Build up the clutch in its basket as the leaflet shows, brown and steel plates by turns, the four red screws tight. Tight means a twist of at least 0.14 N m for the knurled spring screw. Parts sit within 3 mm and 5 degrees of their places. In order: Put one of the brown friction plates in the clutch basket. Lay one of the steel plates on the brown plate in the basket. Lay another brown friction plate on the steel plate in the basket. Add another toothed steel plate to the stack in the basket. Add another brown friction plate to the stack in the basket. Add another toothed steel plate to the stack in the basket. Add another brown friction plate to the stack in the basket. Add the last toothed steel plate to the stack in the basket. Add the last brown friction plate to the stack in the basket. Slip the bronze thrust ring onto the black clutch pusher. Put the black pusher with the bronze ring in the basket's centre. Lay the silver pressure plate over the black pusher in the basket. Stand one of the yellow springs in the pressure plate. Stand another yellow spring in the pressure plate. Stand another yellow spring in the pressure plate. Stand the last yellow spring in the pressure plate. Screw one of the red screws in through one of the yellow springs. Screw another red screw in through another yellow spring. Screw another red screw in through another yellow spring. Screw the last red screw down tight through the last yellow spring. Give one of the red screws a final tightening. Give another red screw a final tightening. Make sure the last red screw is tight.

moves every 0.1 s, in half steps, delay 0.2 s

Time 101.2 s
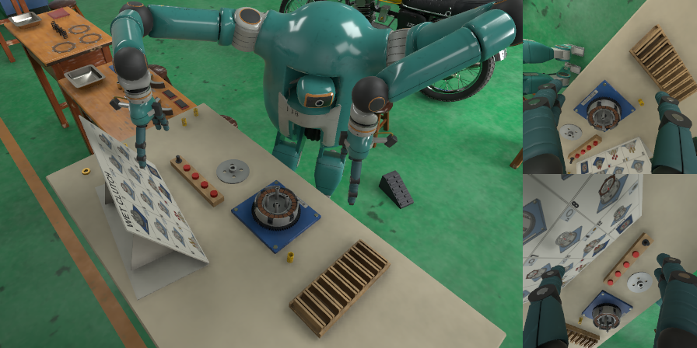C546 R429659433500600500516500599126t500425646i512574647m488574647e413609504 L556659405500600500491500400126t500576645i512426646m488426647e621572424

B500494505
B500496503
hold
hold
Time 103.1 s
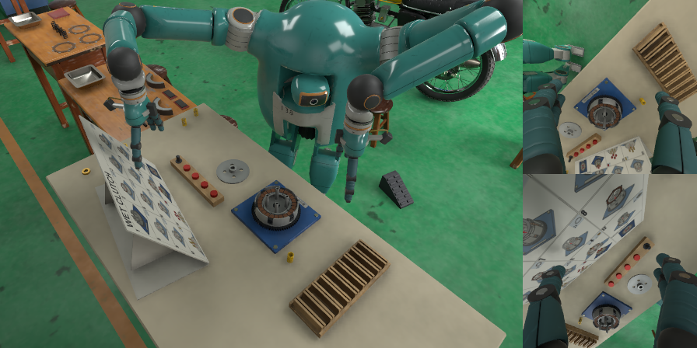C546 R427658431500600500515500599126t500427646i512571647m488571647e409609503 L554659407500600500494500400126t500576645i512426646m488426647e619572427

R452448556500524500500t500507500i500489500m500489500
R436476571500522500500t500506500i500489500m500489500
R429500579500520500500t500506500i500488500m500488500
R430510580500518500500t500507500i500489497m500489497
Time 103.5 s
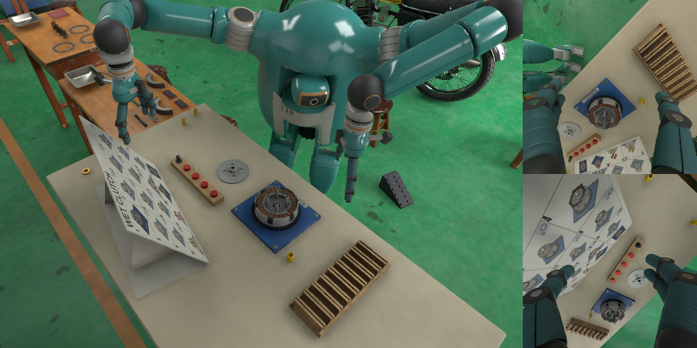C546 R421645438500600500529500596099t500440646i512556647m488556647e408604510 L554659406500600500494500400126t500576645i512426646m488426647e619572427

R430516580501518502500t500508499i500489492m500489492
R430516580503518500500t500508500i500488486m500488486
R429516581502520499500t500509498i500488487m500488487
R429516579500520500500t500509494i500489491m500489491
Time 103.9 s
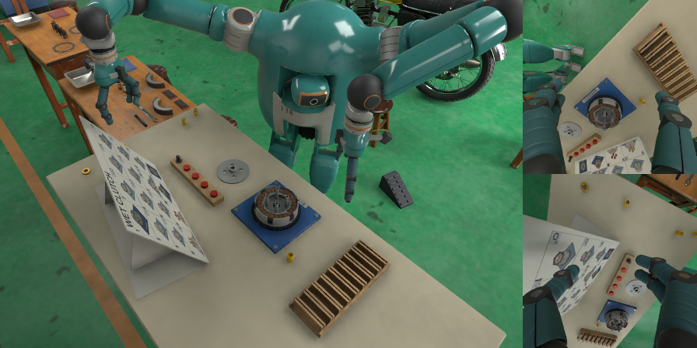C546 R405647455500600500542500591076t500448646i512542644m488542644e408602528 L554659407500600500494501400126t500576645i512426646m488426647e619572427

R425522569500520500500t500509491i500496496m500496496
R421534555501522502500t500510488i500497499m500497499
R420550523501522502500t500511489i500497500m500497500
R423562491501522502500t500509493i500497500
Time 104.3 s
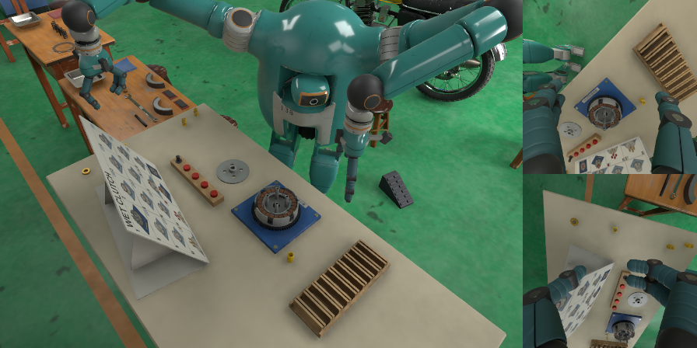C546 R390651472501600500555499584052t500460640i512529631m488529631e411599542 L554659407500600500494500400126t500576645i512426646m488426647e619572427

R432570463501522502500t500505499i500498499m500498499
R442570446500520503500t500503502i500493497m500493497
R449572438500520503500t500499500i500499500m500499500e484542422
R452576439500520503500t500503497e487542417
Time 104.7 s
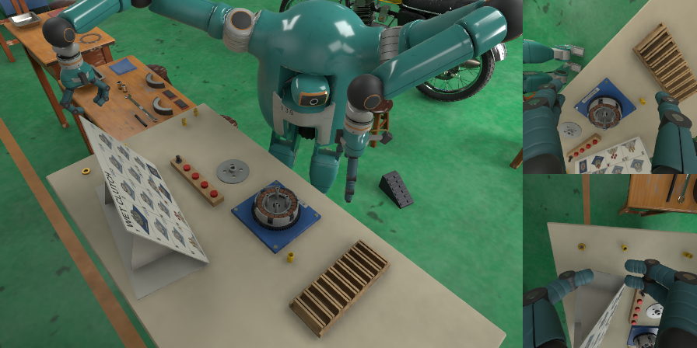C546 R374663471501600501568499573038t500471630i512526631m488526631e408603536 L554659407500600500494500400126t500576645i512426646m488426647e619572427

R458582447500518503500t500501498i500503502
R468594457498518501500m500502500
R476590468498520501500i500501500
R486592481500518503500m500501500
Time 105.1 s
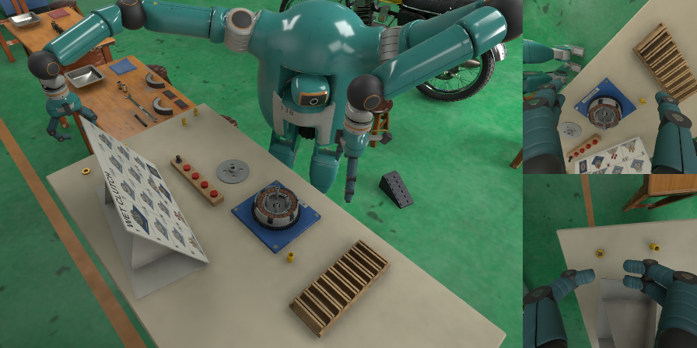C546 R363680459501600501578499563035t500473629i512525631m488525631e405613519 L554660407500600501494501400126t500576645i512426646m488426647e619572427

R494576489500514503500
R499552496498510501500
R500526500
hold
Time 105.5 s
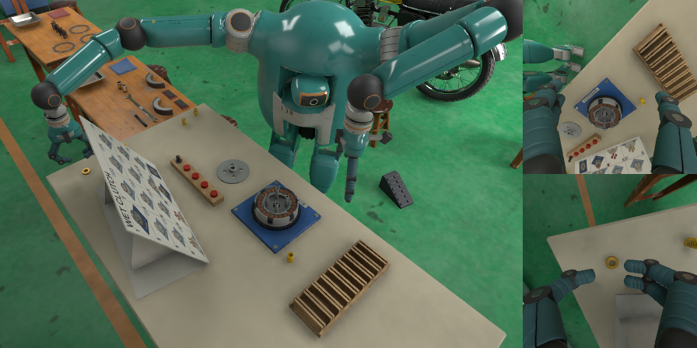C546 R359698454500600501585499552036t500473630i512526631m488526630e405623510 L554659407500600500494500400126t500576645i512426646m488426647e619572427

R500500500
hold
hold
R505514496
R510528493
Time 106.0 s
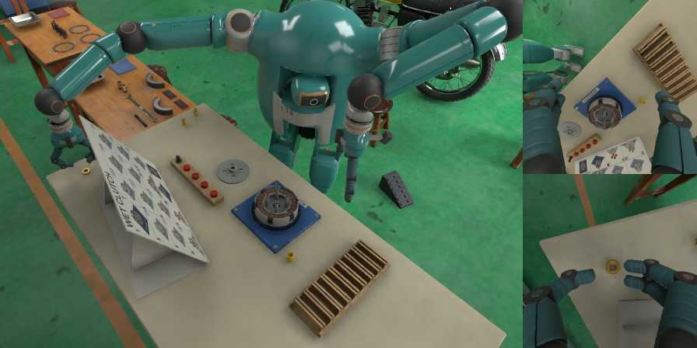C546 R359701454500600500586500550036t500473630i512526631m488526631e405625510 L554659407500600500494500400126t500576645i512426646m488426647e619572427

R513536490
R510534493501500502500
R506530495
R502522499
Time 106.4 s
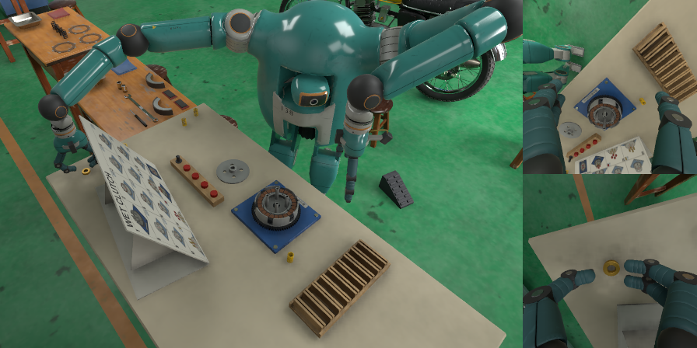C546 R361706453500600500586500550036t500473630i512526631m488526631e406627509 L554659407500600500494500400126t500576645i512426646m488426647e619572427

R500512500
hold
hold
Rt500505500i500496500m500496500
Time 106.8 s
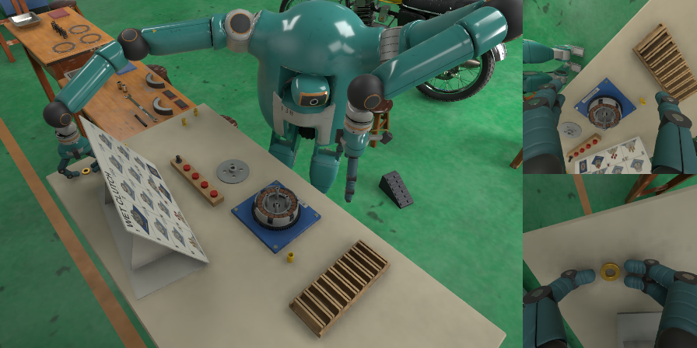C546 R362710452499600500586500550036t500473629i512526630m488526630e406629508 L554659407500600500494500400126t500576645i512426646m488426647e619572427

Ri500495500
hold
Rt500503501i500495501m500496501
Ri500496501m500496501
Ri500495501m500496501
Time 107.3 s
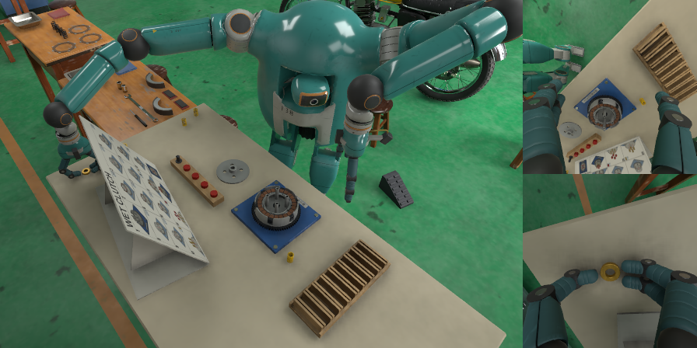C546 R362710452499600500586500550028t500477629i512522630m488523630e406630508 L554659407500600501494501400126t500576645i512426646m488426647e619572427

Rt500503500i500495500m500495500
Rt500504500i500495500m500495500
Ri500495500m500495500
Rt500498500i500501500m500496500
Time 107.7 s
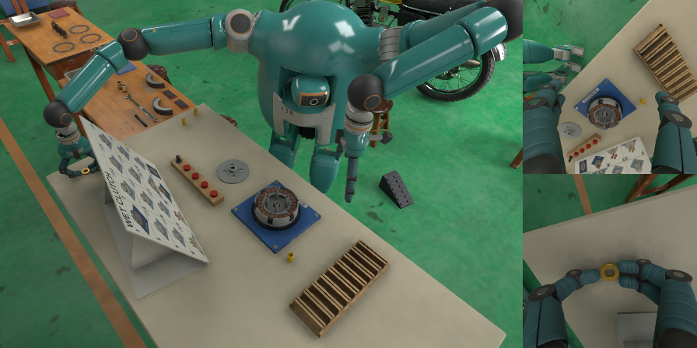C546 R362710452499600500586501550021t500479630i512517631m488518630e406629508 L554659407500600500494500400126t500576645i512426646m488426647e619572427

Rt500498500m500495500
Rt500502499i500498499m500499500
Rt500506498i500495498m500498499
Rt500510496i500492497m500496498
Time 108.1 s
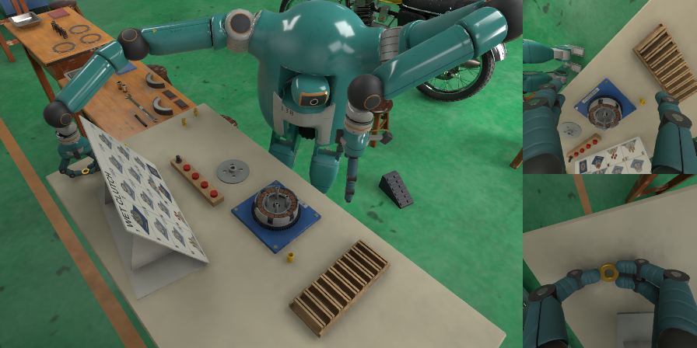C546 R362710452499600500586500550018t500479629i512515630m488514630e406629508 L554659407500600500494500400126t500576645i512426646m488426647e619572427

Rm500495497
R500500500t500509496i500491497m500494497e502492496
R500494500
R500488500
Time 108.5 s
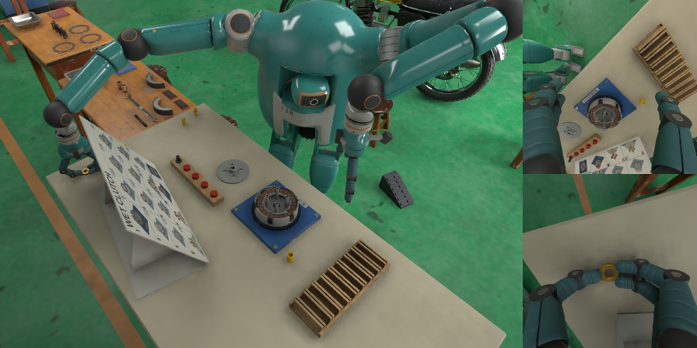C546 R362710452499600500586500550016t500481629i512515630m488514630e406630508 L554659407500600500494500400126t500576645i512426646m488426647e619572427

R500484503i500491495
R498470501
R502456503500498500500
R518438514500496500500
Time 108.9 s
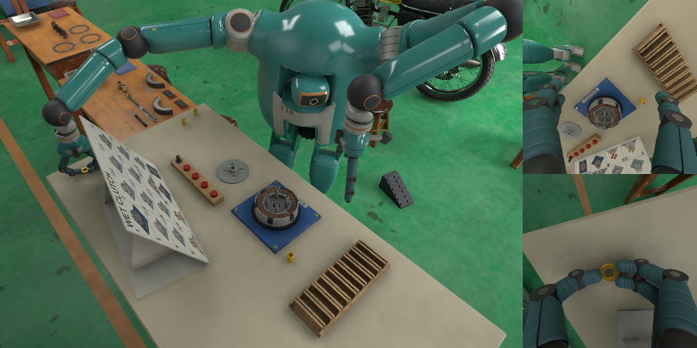C546 R362708452499600500586500550016t500481629i512515632m488514630e406627508 L554659406500600500494501400126t500576645i512426646m488426647e619572427

R534430529499494498500
R554448549499494498500
R572472566502494499500
R581486571502494499500
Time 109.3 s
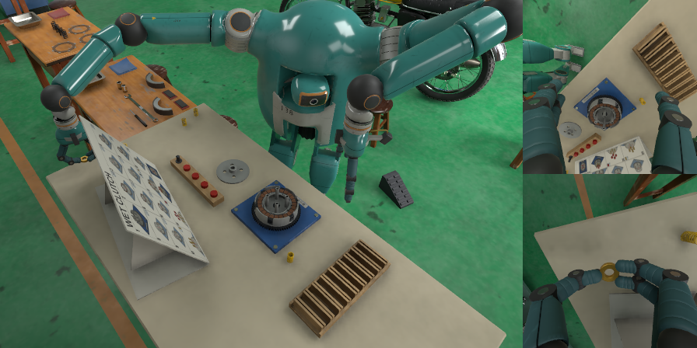C546 R365696456499600500585501553016t500481629i512515631m488514630e405619516 L554659406500600500494500400126t500576645i512426646m488426647e619572427

R584490572500494497500
R586490571500494497500
R588490564500494497500
R595490543500494497500
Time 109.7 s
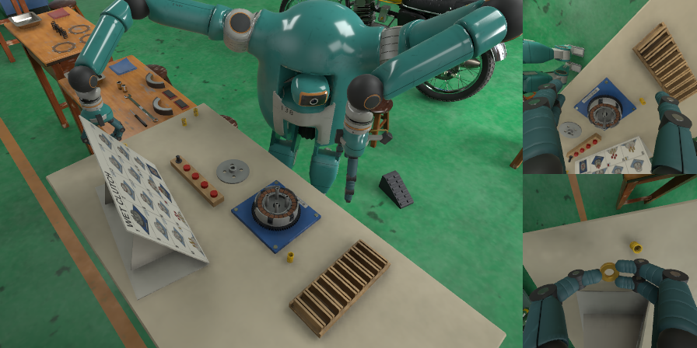C546 R382692470499600500582501557016t500481629i512515631m488514630e407607535 L554659407500600501494501400126t500576645i512426646m488426647e619572427

R601492521500492497500
R602494489500492497500
R600496463499494498500
R595496443499494498500
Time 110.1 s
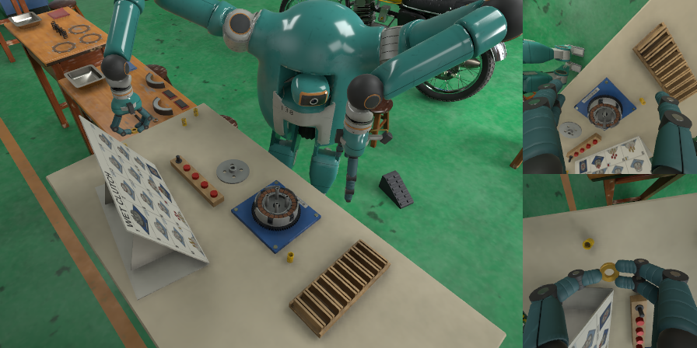C546 R402690480499600500579500561016t500481629i512515631m488514630e412599546 L554659407500600500494500400126t500576645i512426646m488426647e619572427

R589496438502494499500
R586496438502494499500
R578498444499494498500e484534432
R557508460499496498500e491522444
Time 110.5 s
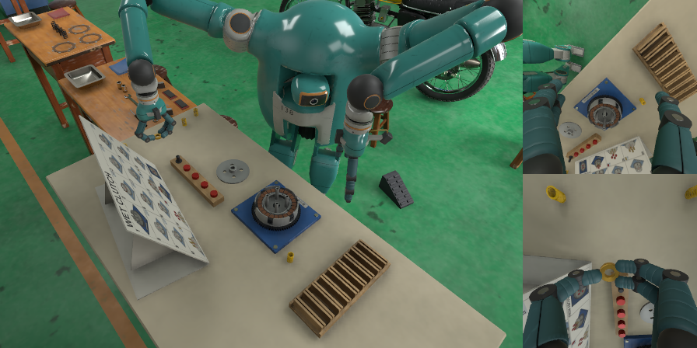C546 R422689470500600500577500564016t500481629i512515631m488514630e408604538 L554659407500600500494500400126t500576645i512426646m488426647e619572427

R532516476499496498500
R514514489t500508497i500490494m500493496
hold
hold
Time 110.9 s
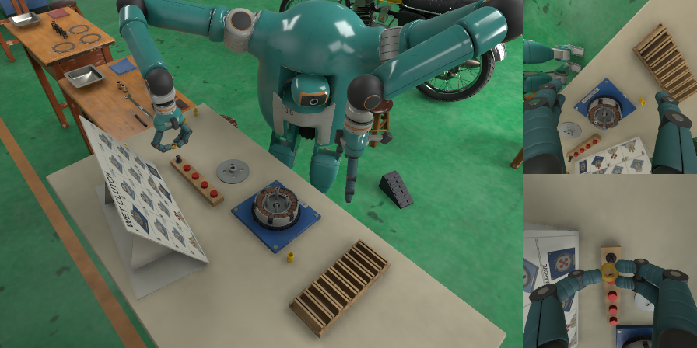C546 R435690461500600500574500567016t500481629i512515631m488514630e406610526 L554659406500600500494501400126t500576645i512426646m488426647e619572427

hold
hold
R501516502504500502500
R503530500508500501500
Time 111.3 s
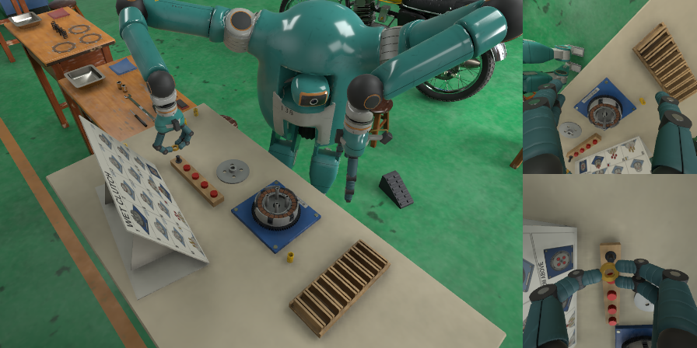C546 R435691461500600500574500567016t500481629i512515631m488514630e406610526 L554659407500600500494500400126t500576645i512426646m488426647e619572427

R504538499510500503500
R504536499508500504500
R503528500506500501500
R500520500
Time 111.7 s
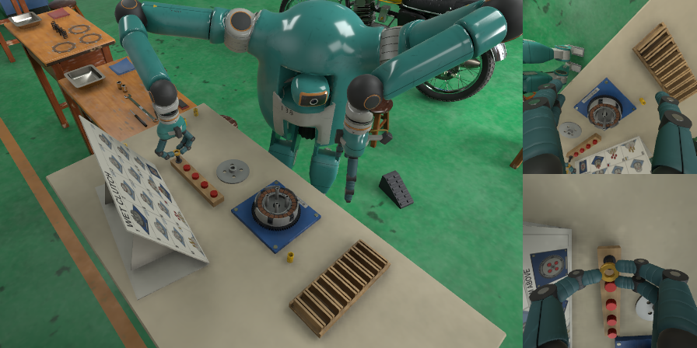C546 R436697461499600505574497567016t500481629i512515631m488514630e405614522 L554659406500600500494500400126t500576645i512426646m488426647e619572427

R500518500
R501520502
R500522500
R500520500
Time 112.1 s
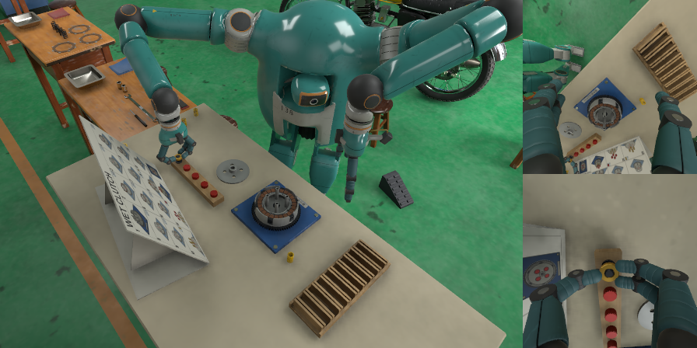C546 R436702461499600507574496567016t500481629i512515631m488514630e405617519 L554659407500600500494500400126t500576645i512426646m488426647e619572427

R500512500
R500506500
hold
hold
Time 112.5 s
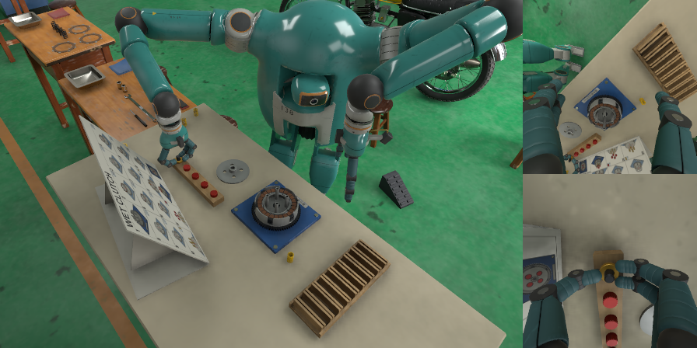C546 R436704461499600507574496567016t500481629i512515631m488514630e405618518 L554659407500600500494500400126t500576645i512426646m488426647e619572427

R500504500t500506498i500493496m500495498
R500502500t500502500i500497499m500498500
R500500500t500499500i500501500m500501500
R500498500t500498500i500502500m500502500
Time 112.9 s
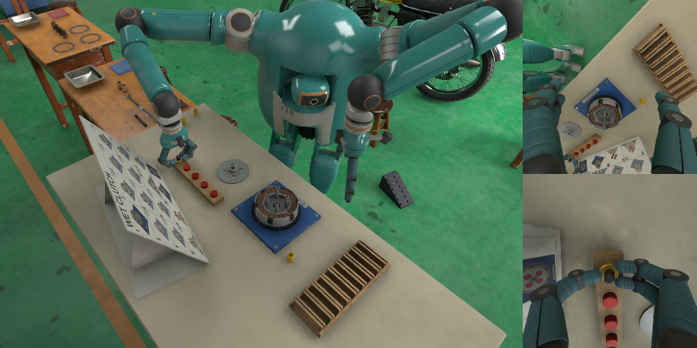C546 R436705461499600507574496567016t500481629i512515631m488513630e405618518 L554659407500600501494501400126t500576645i512426646m488426647e619572427

R498494501498500501500t500497500i500503500m500503500
R497488502496500501500
R495486506492500499500t500499500i500503500m500503500
R493488508489500498500t500501500m500503500
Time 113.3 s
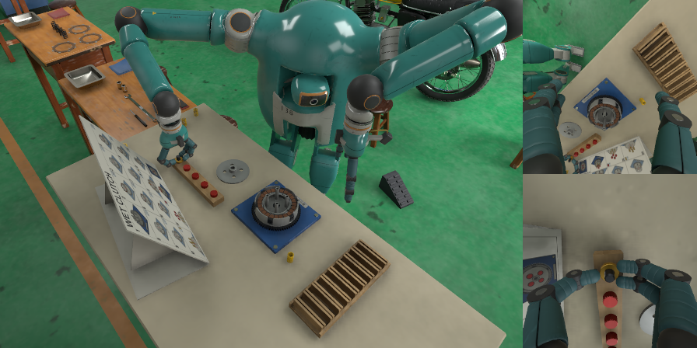C546 R436704461499600506574497567021t500478629i512517631m488516630e405618519 L554659406500600500494500400126t500576645i512426646m488426647e619572427

hold
R498498501
Rt500501500
hold
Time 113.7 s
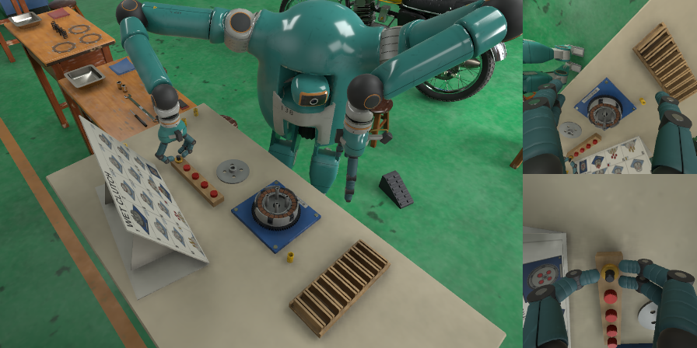C546 R435702462499600500574500567023t500479629i512519631m488519630e405615524 L554659407500600500494500400126t500576645i512426646m488426647e619572427

Rt500505500i500495499m500496500
Rt500505500
R500502500i500495500m500496501
R500504500t500503500i500495500m500496500
R500506500t500503500i500495500m500495500
Rt500503500i500495500m500495500
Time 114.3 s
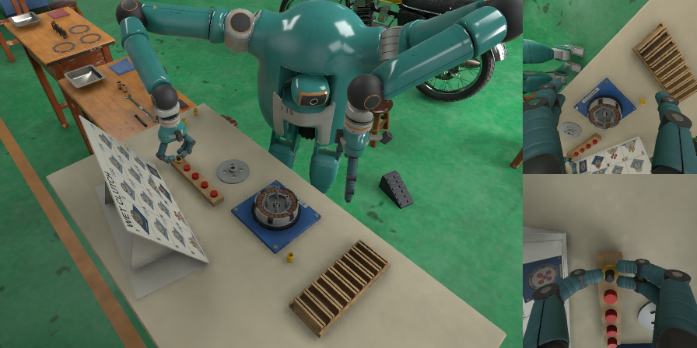C546 R435702462499600500574500567015t500484629i512515630m488515630e405615524 L554659407500600500494500400126t500576645i512426646m488426647e619572427

R500504500t500503500i500495500m500495500
Rt500504500i500495500m500495500
Rt500499500i500495500m500501500
Rt500500499i500500499m500499500
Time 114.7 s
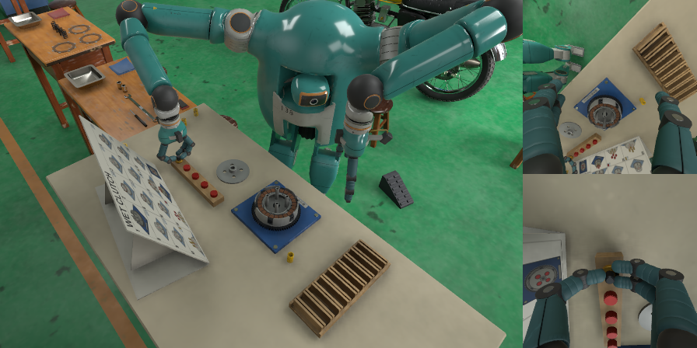C546 R435703462499600500574500567007t500486629i512510631m488511630e405615523 L554659407500600500494500400126t500576645i512426646m488426647e619572427

Rt500502498i500500499m500498498
Rt500504497i500499498m500496498
Rt500505498
Ri500497499m500495498
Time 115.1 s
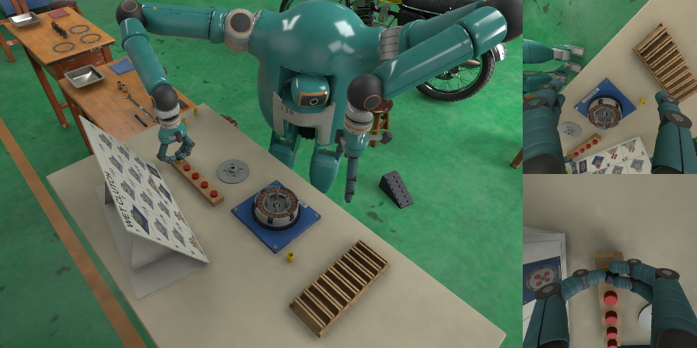C546 R435703462499600500574500567005t500487629i512507630m488511630e405615523 L554659407500600500494501400126t500576645i512426646m488426647e619572427

R500500500
R500492500
R500482500t500504498m500494498
R500476500t500504498i500499500m500493497
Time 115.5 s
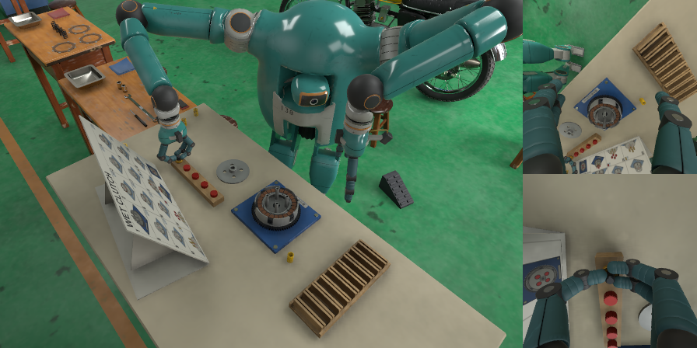C546 R435703462499600500574500567003t500488629i512505629m488511630e405615523 L554659407500600500494500400126t500576645i512426646m488426647e619572427

R500476500m500494497
R500486500t500502500i500501501m500495498
R500494500t500501500i500502501
hold
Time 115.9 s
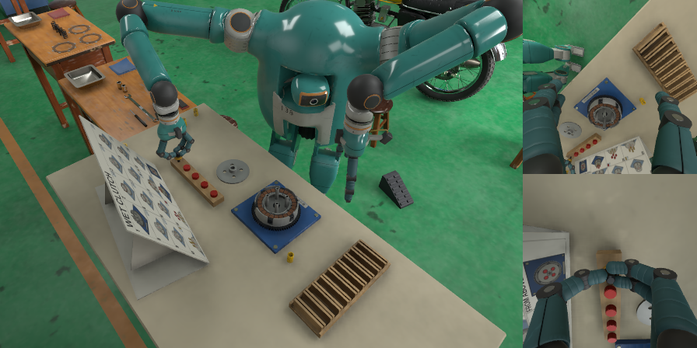C546 R435698462499600500574500567002t500488629i512504629m488511631e405613525 L554659407500600500494500400126t500576645i512426646m488426647e619572427

Rt500502499
hold
Ri500497501
Ri500505503
hold
Ri500505503
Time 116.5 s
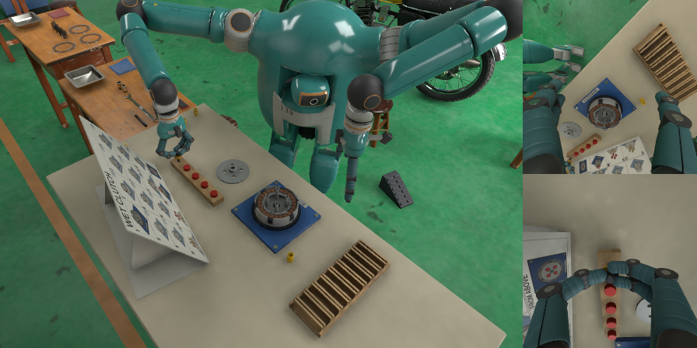C546 R435698462499600500574500567003t500488630i512505630m488510631e405613525 L554659407500600500494500400126t500576645i512426646m488426647e619572427

Ri500505503
Ri500506503
Ri500506503
Ri500506503
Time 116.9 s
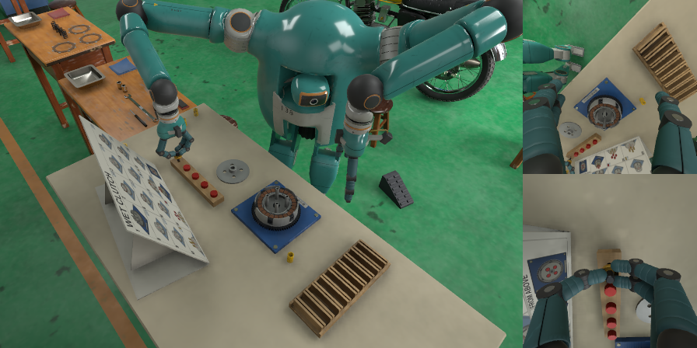C546 R435698462499600500574500567005t500488630i512510633m488510631e405613525 L554659407500600500494500400126t500576645i512426646m488426647e619572427

Ri500506503
Ri500506502
hold
hold
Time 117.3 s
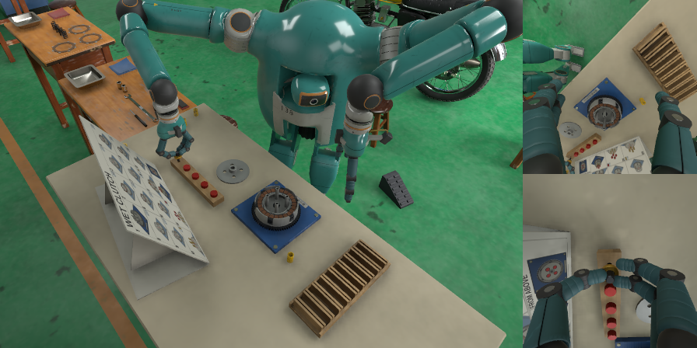C546 R435698462499600500574500567009t500487630i512517637m488510631e405613525 L554659407500600500494500400126t500576645i512426646m488426647e619572427

R503482498i500518504
R512466493
R540464477500496500500i500516504
R571472461500492500500i500511503
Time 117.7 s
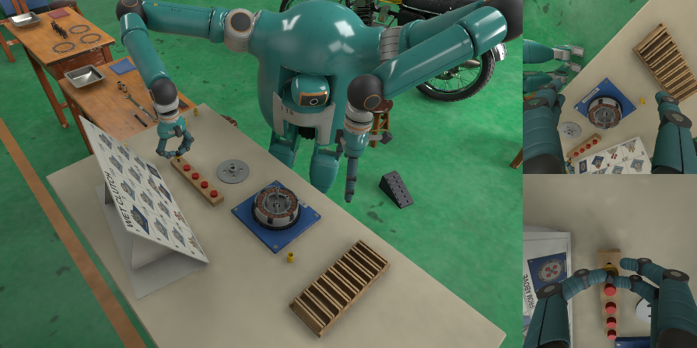C546 R435697462499600501574500567012t500487630i512523639m488510631e405613525 L554659407500600500494500400126t500576645i512426646m488426647e619572427

R587476452500490500500i500508503e505522414
R593478450500490500500i500508503
R594476452500490500500
R594476452499490498500
